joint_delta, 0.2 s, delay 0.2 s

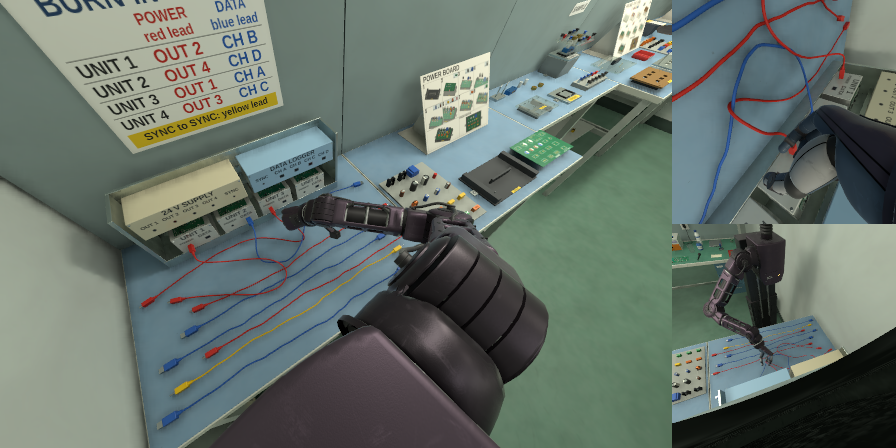R joints 9 52 -30 108 24 -44 -45, 493 -273 945, 61 -48 -63, 40 87 -28, 15, tips 13 20 104, 13 59 105, 5 37 62, -8 34 55, -18 33 50. Torso joints 814. Base. Head -45 55. Camera 101 -54 1524, 41 -40 -82, -71 -71 0

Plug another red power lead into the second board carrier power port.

R375505621541375443657499t500500500i500500500m500500499r500500499l501500499 E500500
